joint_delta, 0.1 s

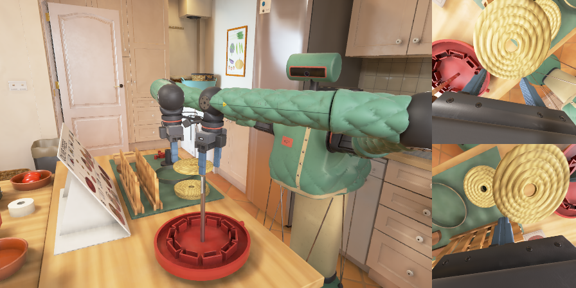R joints 110 38 -96 106 -72 89 -94, 723 -86 169, -2 4 -100, 31 95 3, 0. L joints 113 36 -98 113 108 -86 5, 672 45 169, 2 -4 -100, -94 -34 0, 73. Torso joints 544. Base. Camera 1150 675 476, -60 -75 -28, -79 62 2

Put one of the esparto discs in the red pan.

R509436513433520510500500 L513539508470512470442499
